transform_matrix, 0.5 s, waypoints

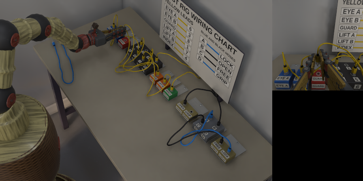R 573 611 121, 91 39 -14, 40 -91 7, 13. Base. Camera 378 -916 1502, 11 62 -78, 99 -17 1
matrix: 0.101 0.405 0.909 0.573 0.116 -0.912 0.394 0.611 0.988 0.065 -0.139 0.121; gripper: 0.013
base: 0.000 0.000 0.000

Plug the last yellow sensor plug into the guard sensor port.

matrix: 0.101 0.406 0.908 0.576 0.116 -0.912 0.394 0.610 0.988 0.066 -0.139 0.094; gripper: 0.000
